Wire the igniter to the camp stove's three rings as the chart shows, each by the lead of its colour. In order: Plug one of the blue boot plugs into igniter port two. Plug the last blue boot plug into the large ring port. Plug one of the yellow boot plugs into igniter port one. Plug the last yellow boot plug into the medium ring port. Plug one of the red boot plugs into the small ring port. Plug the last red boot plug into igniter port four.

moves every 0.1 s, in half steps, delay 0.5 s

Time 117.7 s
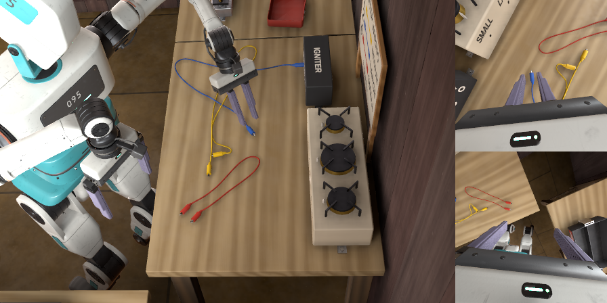C553 R416780432500600500444500417128e347725404 L482843530523591464415500447032e436777623

L500522500
L500512500
hold
hold
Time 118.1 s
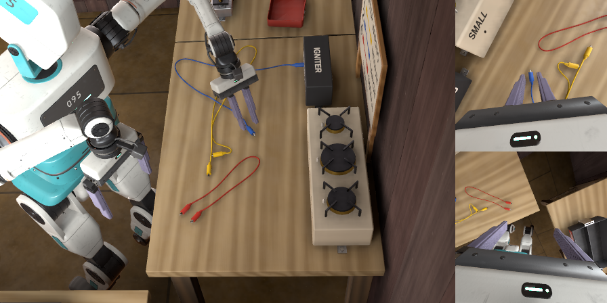C553 R416780432500600500444500417128e347725404 L482850530522591464415500447032e437776622

L500500500500500500468
hold
hold
hold
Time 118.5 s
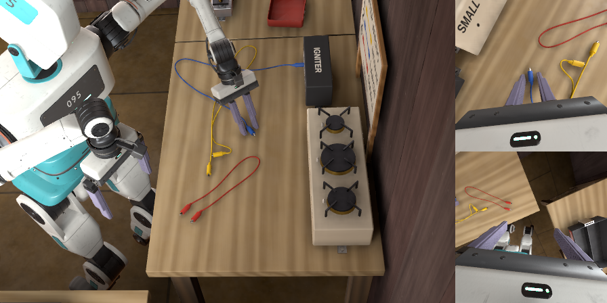C553 R416780432500600500444500417128e347725404 L482855530522591464415500447032e438775621

hold
hold
hold
hold
hold
